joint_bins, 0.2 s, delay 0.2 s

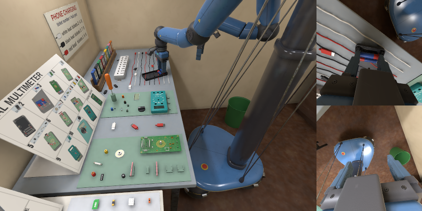R joints 10 -26 131 0 -105 -10, 266 -250 98, 0 0 -100, 0 -100 0, 94. L joints -40 30 54 0 -84 -93, 484 -121 29, 0 0 -100, -73 68 0, 48. Torso joints 756. Base. Camera 153 751 509, 30 -70 -65, -93 -36 -4

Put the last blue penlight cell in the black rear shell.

128 128 128 128 128 128 255 128 128 127 128 128 128 157 128 128 128 128
